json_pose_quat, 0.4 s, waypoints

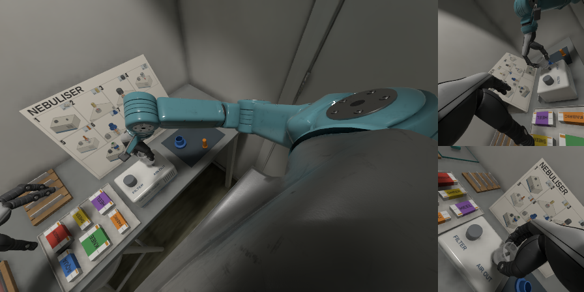R 471 -100 140, -13 -3 -99, 96 23 -13, 36, tips 15 21 124, 24 72 125, 6 73 125. L 457 161 197, 22 -26 -94, -61 71 -34, 96, tips 15 12 123, 21 -106 124, 4 -106 125. Base. Camera 102 -53 596, 39 -42 -82, -73 -68 0
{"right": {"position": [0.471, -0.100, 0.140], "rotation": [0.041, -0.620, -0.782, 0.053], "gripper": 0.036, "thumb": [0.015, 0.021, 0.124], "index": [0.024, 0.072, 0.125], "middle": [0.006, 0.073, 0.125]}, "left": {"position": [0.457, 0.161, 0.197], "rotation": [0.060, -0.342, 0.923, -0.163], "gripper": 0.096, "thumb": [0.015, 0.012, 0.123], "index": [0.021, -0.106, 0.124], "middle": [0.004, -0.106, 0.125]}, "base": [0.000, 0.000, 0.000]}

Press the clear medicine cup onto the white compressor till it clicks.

{"right": {"position": [0.469, -0.101, 0.130], "rotation": [0.037, -0.620, -0.781, 0.059], "gripper": 0.021, "thumb": [0.016, 0.028, 0.123], "index": [0.023, 0.069, 0.125], "middle": [0.006, 0.070, 0.124]}}
